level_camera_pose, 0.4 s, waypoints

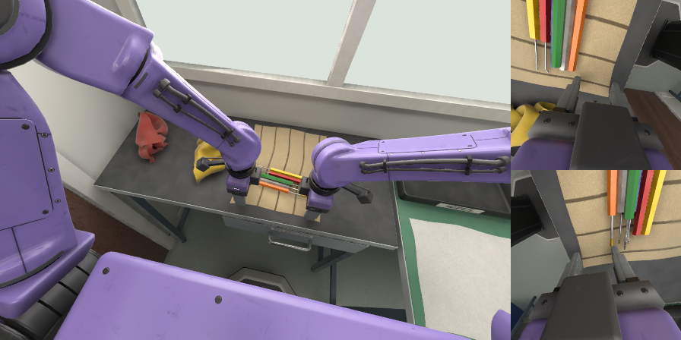R 150 534 221, 0 100 0, 22 0 97, 56. L -33 534 263, 0 100 0, -22 0 -98, 56. Base. Head 12 58. Camera 1358, 0 85 53, 100 0 0
R537633305500600500522500597056 L492633316500600500478500402056 B500500500 E500500

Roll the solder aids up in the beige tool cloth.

R540633307500600500522500597056 L491633318500600500478500402056
